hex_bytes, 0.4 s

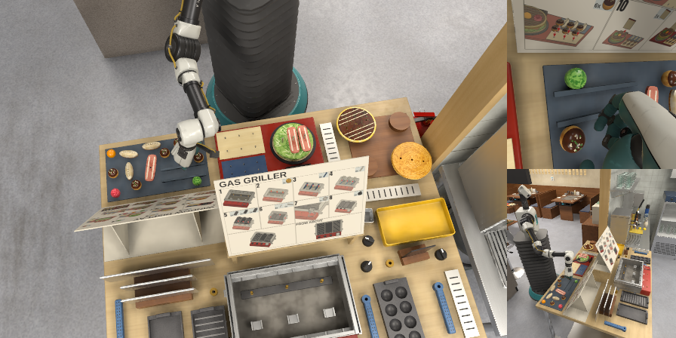R -242 1480 651, 16 84 51, -56 51 -66, 23, tips 16 21 106, 17 74 107, 6 44 74, -10 40 66, -22 39 59. Base. Camera 1538, -2 93 37, 100 2 0

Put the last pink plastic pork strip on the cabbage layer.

5A9A6378E663A06D03C30800800800800800800800800800800800800800800800800800800
